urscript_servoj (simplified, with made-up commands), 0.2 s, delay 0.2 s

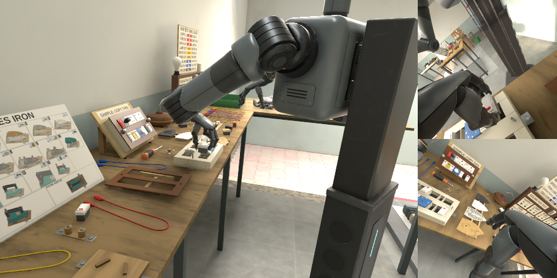R joints 8 40 0 121 45 -84 5, 541 -303 230, -2 0 -100, 94 34 -2, 96, tips 17 -13 122, 29 106 123, 6 107 125, -18 107 121. L joints 45 28 -48 84 89 -99 -93, 483 55 96, -1 1 -100, 84 54 0, 40, tips 17 -17 124, 26 -73 124, 6 -73 124, -14 -42 57. Torso joints 760. Base. Camera -320 778 463, 70 -65 -30, -67 -74 6
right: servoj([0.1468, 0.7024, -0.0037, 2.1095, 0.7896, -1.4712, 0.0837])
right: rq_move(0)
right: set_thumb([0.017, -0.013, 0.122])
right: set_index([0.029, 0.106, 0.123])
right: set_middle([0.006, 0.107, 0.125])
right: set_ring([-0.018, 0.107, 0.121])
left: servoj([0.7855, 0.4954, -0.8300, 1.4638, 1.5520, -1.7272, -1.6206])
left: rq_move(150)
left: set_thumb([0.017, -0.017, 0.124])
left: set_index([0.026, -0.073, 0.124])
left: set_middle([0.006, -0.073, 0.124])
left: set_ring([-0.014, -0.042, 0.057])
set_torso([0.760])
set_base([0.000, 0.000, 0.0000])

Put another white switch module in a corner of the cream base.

right: servoj([0.1468, 0.7020, -0.0027, 2.1080, 0.7912, -1.4706, 0.0825])
right: set_index([0.029, 0.106, 0.124])
right: set_middle([0.006, 0.106, 0.125])
left: servoj([0.7786, 0.4867, -0.8384, 1.4494, 1.5375, -1.7091, -1.6331])
left: rq_move(188)
left: set_thumb([0.018, -0.035, 0.120])
left: set_index([0.025, -0.063, 0.123])
left: set_middle([0.006, -0.064, 0.122])
left: set_ring([-0.013, -0.042, 0.057])
set_base([0.000, 0.000, 0.0006])
